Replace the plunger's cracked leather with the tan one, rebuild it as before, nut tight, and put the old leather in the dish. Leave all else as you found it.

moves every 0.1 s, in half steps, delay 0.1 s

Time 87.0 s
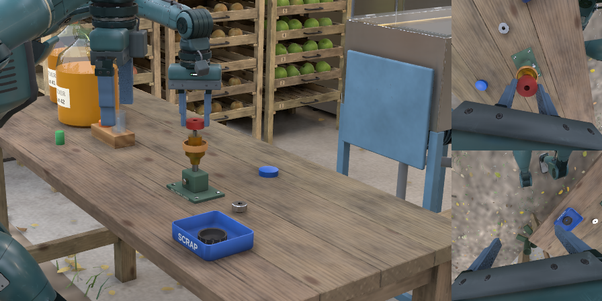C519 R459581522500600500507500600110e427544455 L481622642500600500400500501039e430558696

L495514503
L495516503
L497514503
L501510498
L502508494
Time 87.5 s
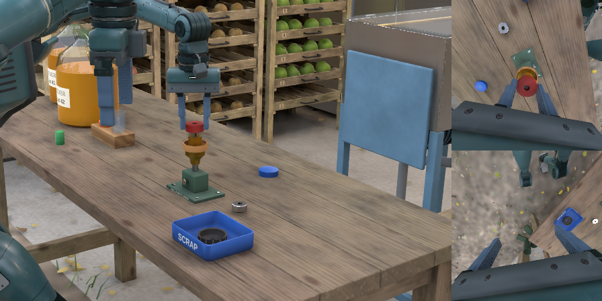C519 R459581521500600500507500600110e427544455 L481624642501600499400501501039e429559697

L504508493502500501500
L507500498
L506498500
L503502500
L499504502
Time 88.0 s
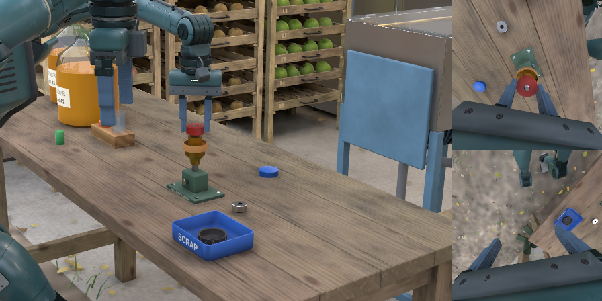C519 R459581522500600500507500600110e427544455 L481625642499600501400499501039e431559696

L496504507
L496504507
L499508502
L500510500
L501504498
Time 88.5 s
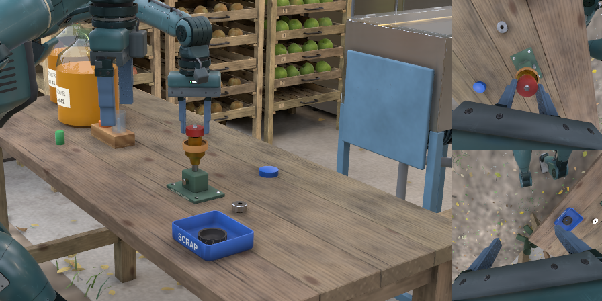C519 R459581521500600500507500600110e427544455 L481626642500600500400500501039e430560696

hold
L500502500
hold
L500500500500500500514
hold
hold
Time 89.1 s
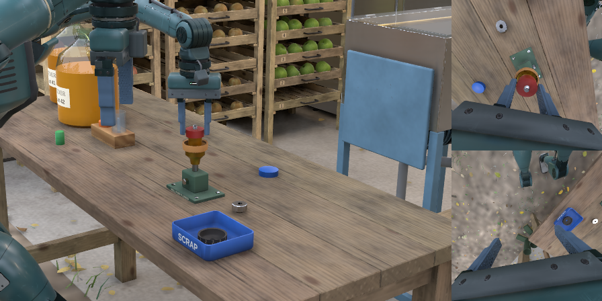C519 R459581522500600500507500600110e427544455 L481627642500600500400500501046e430560696

hold
L500488500
L500464500
L504448495
L512448486
